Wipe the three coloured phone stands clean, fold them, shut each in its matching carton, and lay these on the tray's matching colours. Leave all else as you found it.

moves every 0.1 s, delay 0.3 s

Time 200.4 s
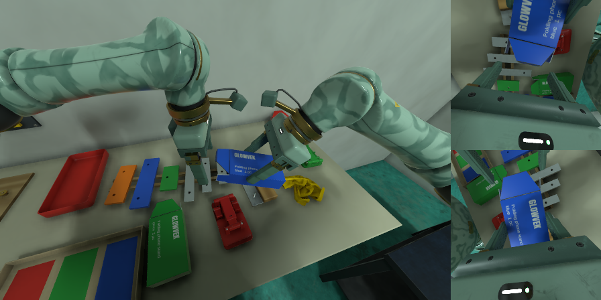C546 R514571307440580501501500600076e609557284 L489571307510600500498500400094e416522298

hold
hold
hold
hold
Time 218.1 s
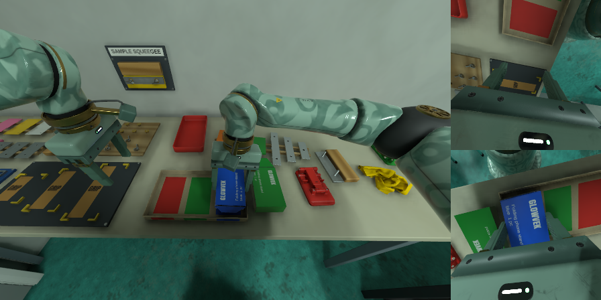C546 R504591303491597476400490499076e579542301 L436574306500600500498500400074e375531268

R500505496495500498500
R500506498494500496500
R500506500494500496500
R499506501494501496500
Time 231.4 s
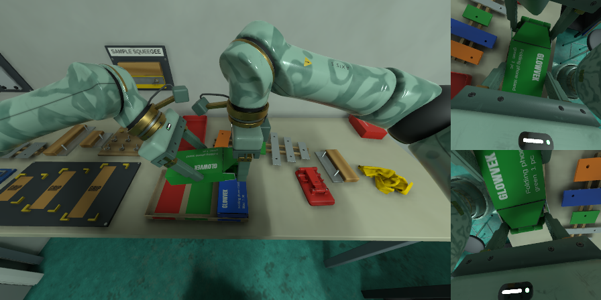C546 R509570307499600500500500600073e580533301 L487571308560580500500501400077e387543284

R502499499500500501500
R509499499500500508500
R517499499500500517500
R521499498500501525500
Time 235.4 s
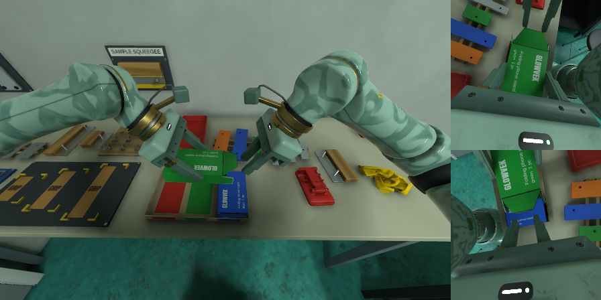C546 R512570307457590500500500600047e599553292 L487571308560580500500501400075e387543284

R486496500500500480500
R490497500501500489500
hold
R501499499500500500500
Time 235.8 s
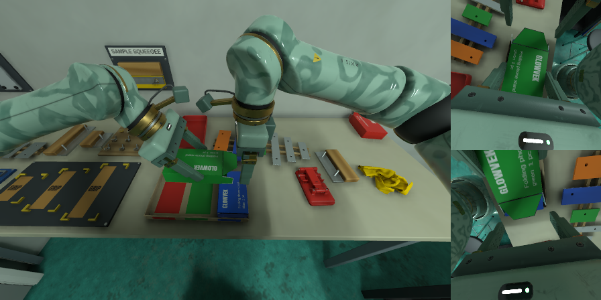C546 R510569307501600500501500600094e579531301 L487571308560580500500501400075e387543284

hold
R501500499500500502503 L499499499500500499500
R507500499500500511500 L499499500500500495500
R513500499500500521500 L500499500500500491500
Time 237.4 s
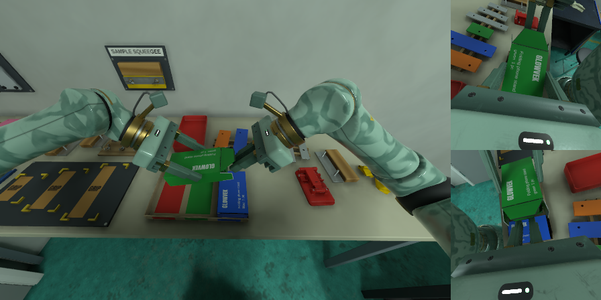C546 R504571308430571501500500600014e600570286 L486571308578563500500500400075e381552276

R491501499
hold
hold
hold
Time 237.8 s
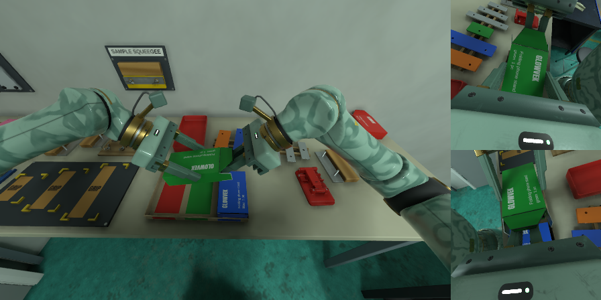C546 R498572308428570500501500600014e596572287 L486571308578563500500500400075e380552275

hold
R496500499500500501500
R495500499501500502500
R495501500 L503499499500500498500
R496501500500500501500
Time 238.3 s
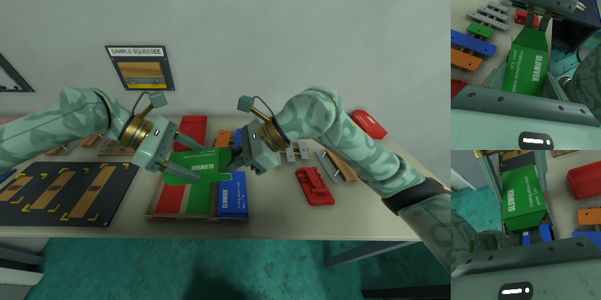C546 R498572308428569500501500600014e596572288 L486571308577564500500500400075e380552275

L504498499
hold
hold
R509499499500500498500
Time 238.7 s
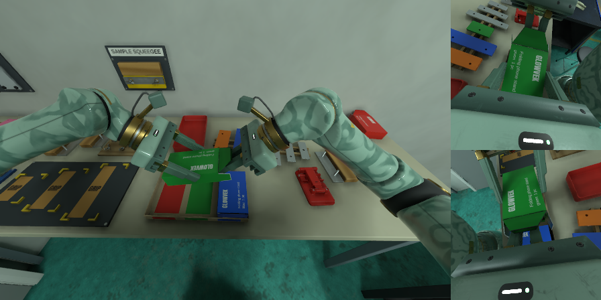C546 R497572308427568501501500600014e596573287 L485571308577564500500500400075e380552275

R522497499500500493500
R532494499500500482500
R534493499500499472540
R525494500500500465540
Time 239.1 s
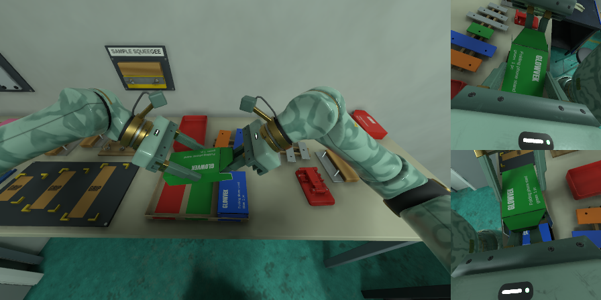C546 R500572308429570501501500600014e597572287 L486571308578563500500500400075e381552275

R513496500500500462540
R501496500500500463540
R493496500500500466500
R487496500500500472500
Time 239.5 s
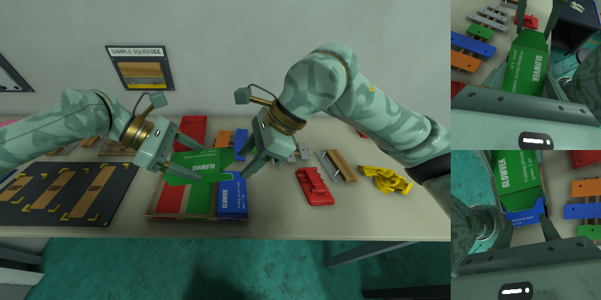C546 R511570307464593501500499600068e598553293 L486571308578562500500500400075e380552276

R484497500501500479500
R489498500501500489500
hold
R501499499500500500500
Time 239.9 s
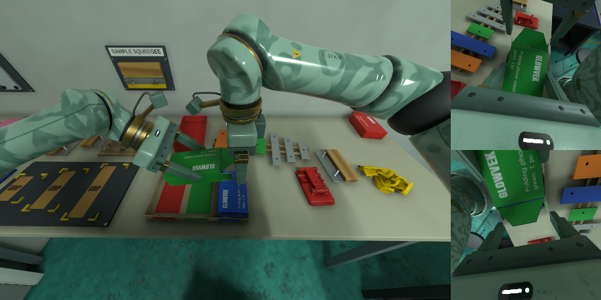C546 R508569308509600500500500600094e576529301 L486571308578562500500500400075e381552275

hold
R499501499500500500497
R499505500
R500509500500500500497
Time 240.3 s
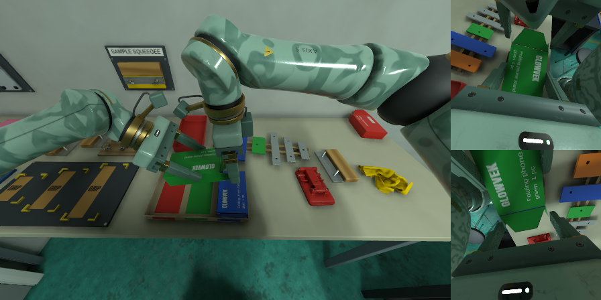C546 R506568307516599500500500600094e568524301 L486571308578562500500500400075e380552275

R500511499
R499511499500501500497
R499507499
R500502499500500500497
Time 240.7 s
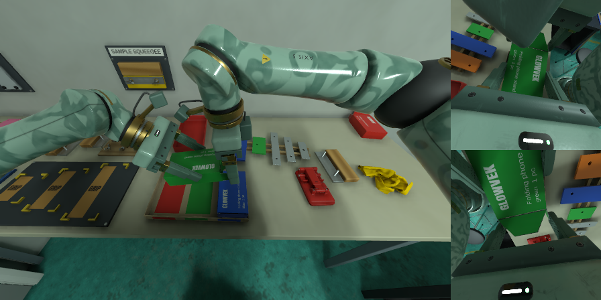C546 R505571308516599500501500600088e568525302 L486571308578562500500500400075e380552275

hold
R500499499500500500497
hold
R500500500500500500497
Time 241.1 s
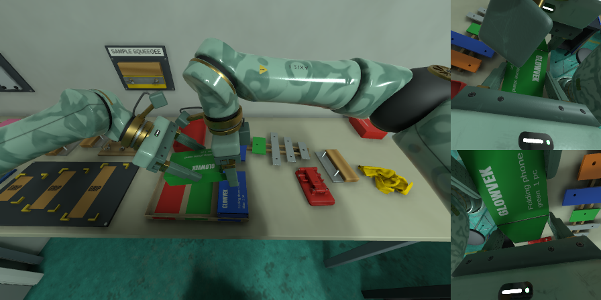C546 R505574308516599500501500600082e568528302 L486571308578562500500500400075e381552275

hold
R501500499500500500497
hold
R500499499500500500497
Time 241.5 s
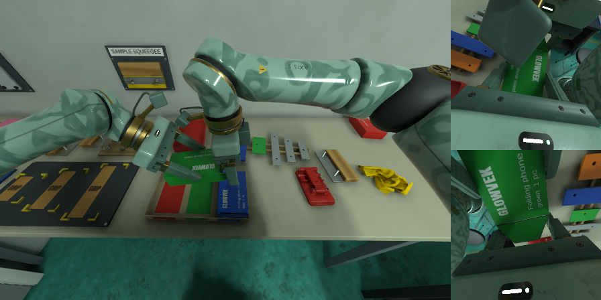C546 R505574308516599500501500600076e568528302 L486571308578562500500500400075e381552275

hold
R500499500500500500497
hold
R500500499500500500497
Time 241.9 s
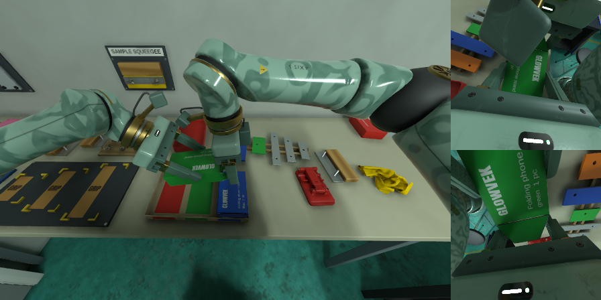C546 R505574308516599500501500600070e568528302 L486571308578562500500500400075e381552275

hold
R500500499500500500497
hold
R500499500500500500497
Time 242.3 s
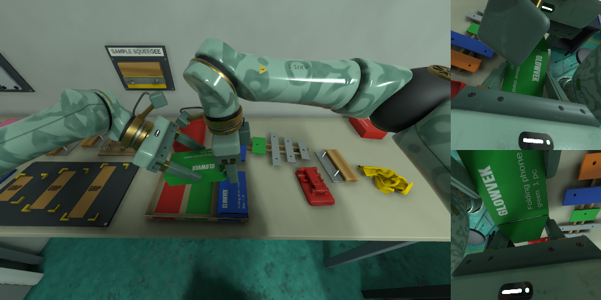C546 R505574308516599500501500600064e568528302 L486571308578562500500500400075e381552275

hold
R500499499501500500497
hold
R500499499500500500497
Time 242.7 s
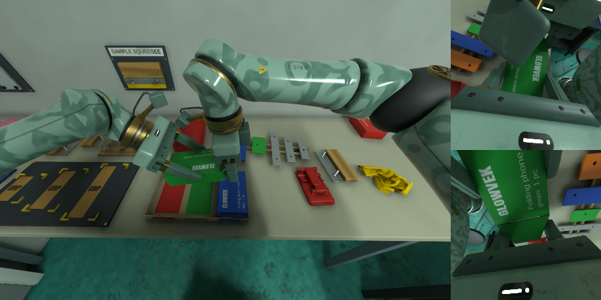C546 R505574308516599500501500600059e568528302 L486571308578562500500500400075e380552275

R500500500500500500497
hold
R500500499500500500497
hold
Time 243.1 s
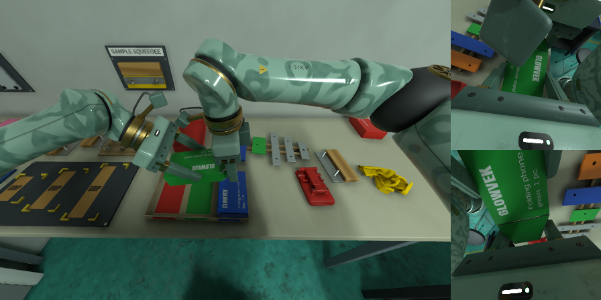C546 R505574307516599500501500600058e568528302 L486571308578562500500500400075e380552275

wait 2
R499503500500500506500
R496507499500500513500
R494507499500500518500
R491504499500500520497
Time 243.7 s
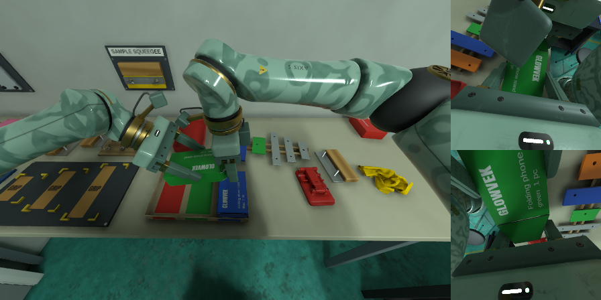C546 R505574308515599500501500600058e568528302 L486571308578563500500500400075e381552275

R489502499500500521500
R488501499501500522497
R489499499501500520500
R490498499500500517500
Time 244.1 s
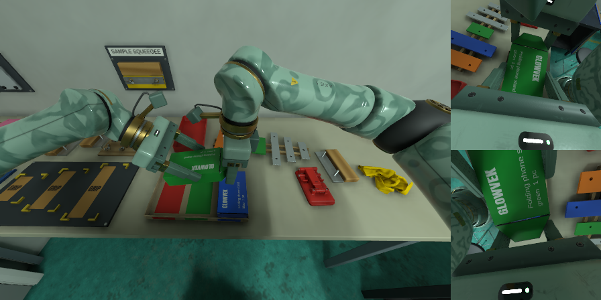C546 R502577308488599500501500600058e578539302 L486571308578563500500500400075e380552275

R493498499500500510500
R495498499500500504497
R495501499500500501497
R494503499500500500497
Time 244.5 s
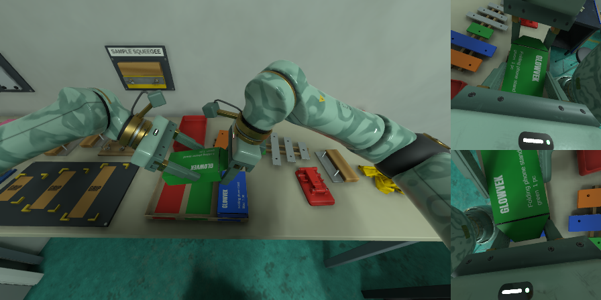C546 R499577308462592501501500600057e586553298 L485571308578563500499500400075e380552275

R495505499501500496497
R496506499501500491497
R498504499500500485500
R501502499500500481497
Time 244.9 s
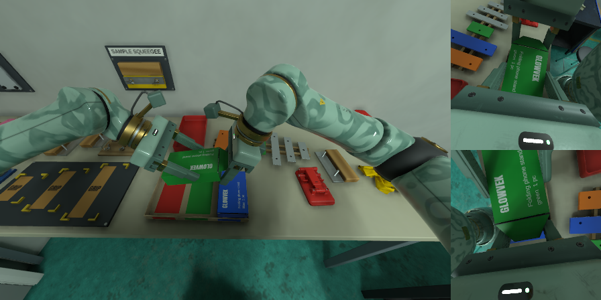C546 R499578308461592500501500600056e586555298 L485571308577563500499500400075e380552275

R503500500500500481497
R503499500501500483497
R501498499501500489497
R499498500501500496497
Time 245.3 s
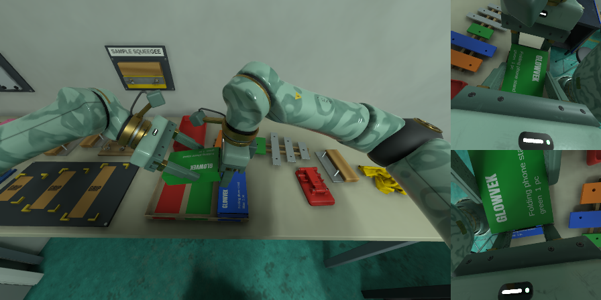C546 R499580308479598500501500600054e580547301 L485570308578563500499500400075e380552275

R498499500501500499497
R498499500501501500497
R498498500500501500497
R498498500500500500500
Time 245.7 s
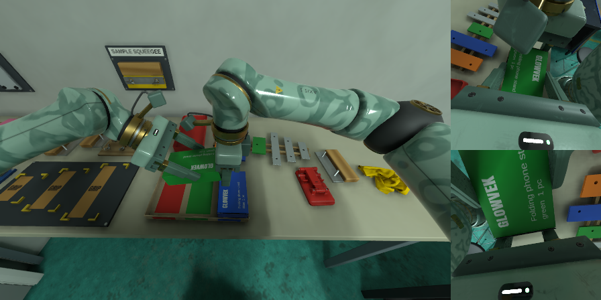C546 R500580308495600500501500600048e574540302 L486571308578563500500500400075e380552275

R498498500501500500497
hold
R497499499500500500497
hold
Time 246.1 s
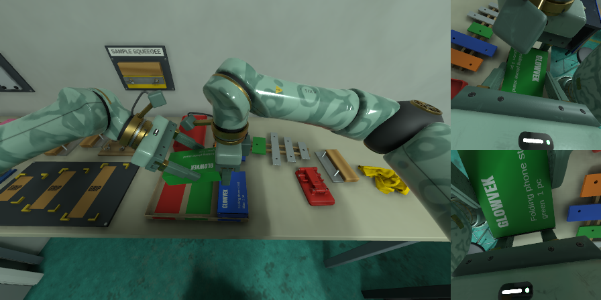C546 R500580308495600500501500600043e574540302 L485571308577563500500500400075e380552275

R497498499500500500497
R500499499 L500499499500500500500
R500500499500500500497
R500500500500500500497
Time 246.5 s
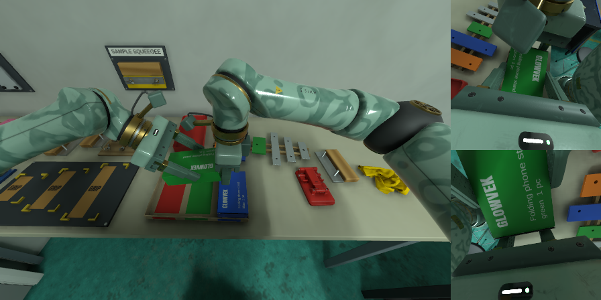C546 R500580308495600500501500600041e574540302 L485571308577563500500500400075e380552275

R500499500500500500497
R500499500500500500497
R500499499500500500497
R499499499500500500497
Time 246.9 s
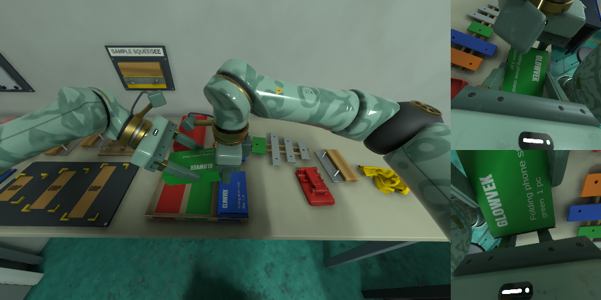C546 R501580308495600500501500600035e574540302 L485571308577564500500500400075e380552275

hold
R500499500500500500497
hold
R500499500501500500497
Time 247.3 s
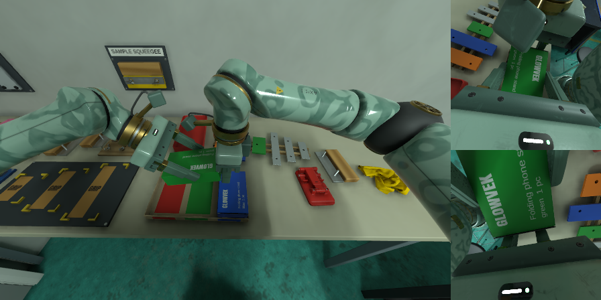C546 R500580308495600500501500600030e574540302 L485571308577564500500500400075e380552275

hold
R499499500500500500497
hold
R499499500500500500497
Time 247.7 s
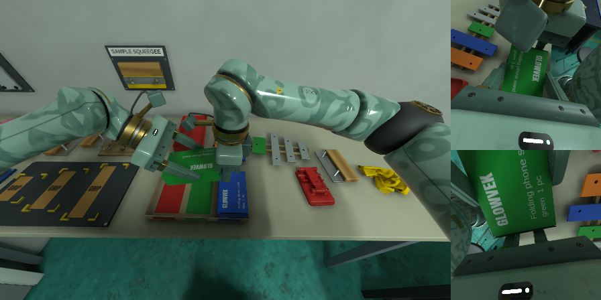C546 R501580308495600500501500600025e574540302 L485571308577564500500500400075e380552275

R500494500500500502500
R501485500500500506497
R502480499500500511500
R503480499500500514497
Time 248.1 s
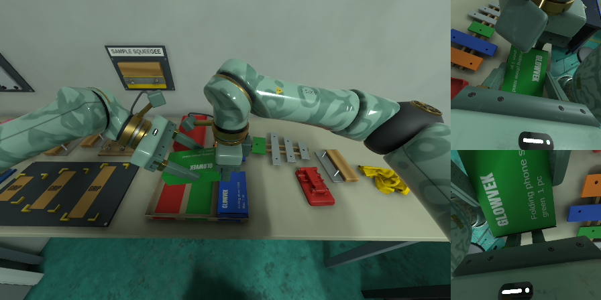C546 R501580308495600500501500600019e574540302 L485571308577564500500500400075e380552275

R501484499500500519500
R498487499500500524497
R496489500500501525500
R495490500500501523500
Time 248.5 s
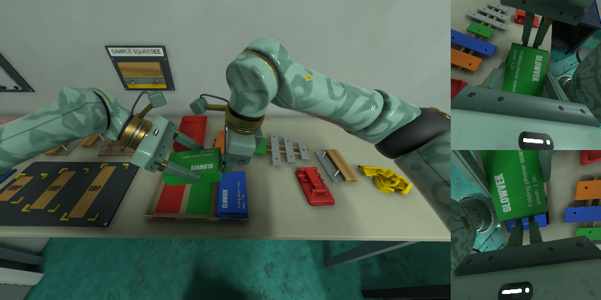C546 R501572308477597500500500600013e580542301 L485571308577563500500500400075e380552275

R492494499500500516500
R490499499500500507500
R490501499
R492501499500500501503
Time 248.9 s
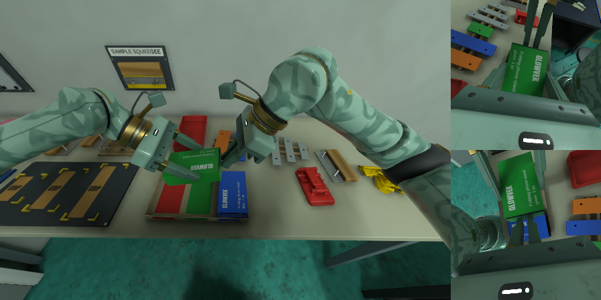C546 R500568308445584500501500600010e591557296 L485571308577564500500500400075e380552275

R495501499500499501503
R495501498501499500497
hold
hold
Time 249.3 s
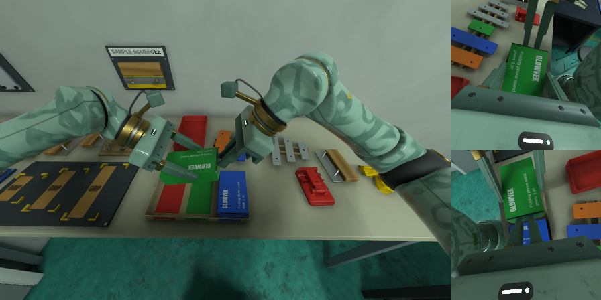C546 R498568308442582500501501600013e591560295 L484571308576565500500500400075e380551275

R495502499500500501500
hold
hold
R495501499500499500503
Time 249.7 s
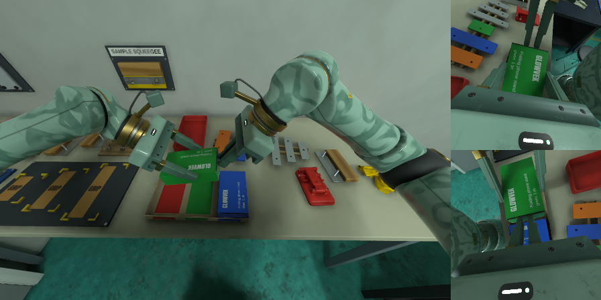C546 R498567308443582501501500600010e591559295 L484571308576565500500500400075e380551275

R494502499500499500503
R493502499500500501496
hold
hold
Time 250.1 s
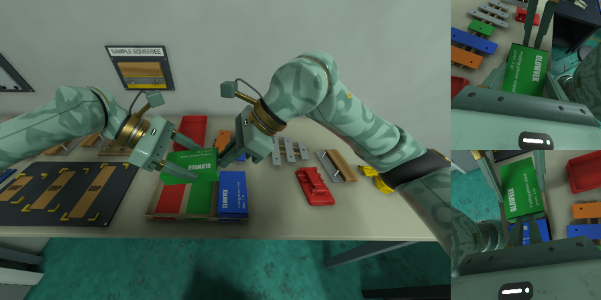C546 R498568308443582500501500600013e591559295 L484571308576565500500500400075e380551275

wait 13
R496502498501499500500
R503501498501499498500
R511500499500500495540
R516501499500500486540
R518502499500500478540
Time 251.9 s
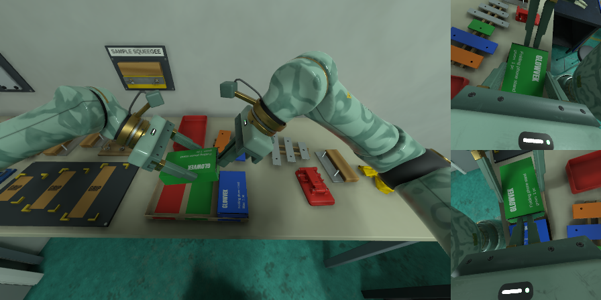C546 R498568308443582500501500600009e590559295 L484571308576565500500500400075e380551275

R514502499500500478533
R511501500500500482500
R507500500500500490500
hold
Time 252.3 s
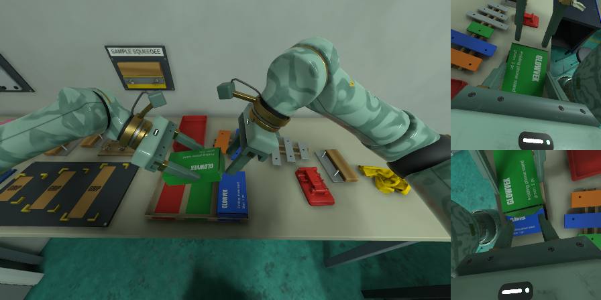C546 R504568308460591500501500600050e590550297 L485571308577563500500500400075e380552275

hold
hold
B499498505
B498490517
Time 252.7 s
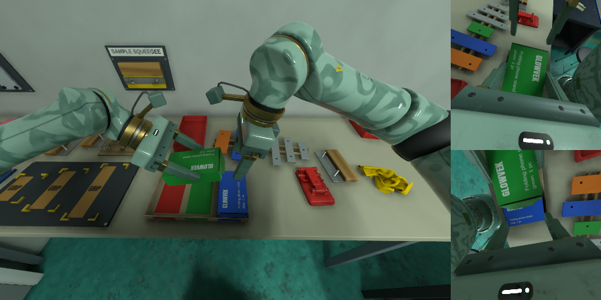C546 R507569308475597500501500600074e587542299 L485571308577563500500500400075e380552275

B497480534
R502499499500500500500 B496471550
B495466560
B494464563
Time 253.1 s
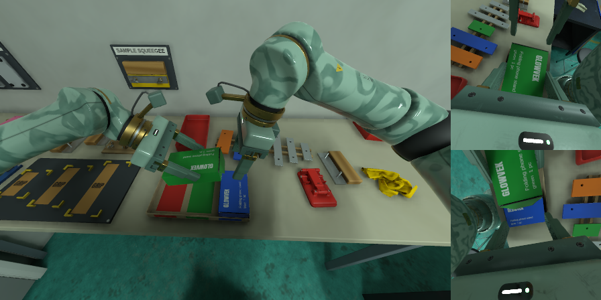C546 R507569308475597500501500600074e588542299 L486571308577563500500500400075e381552275

B494467559
B495472549
B497480534
B499491517
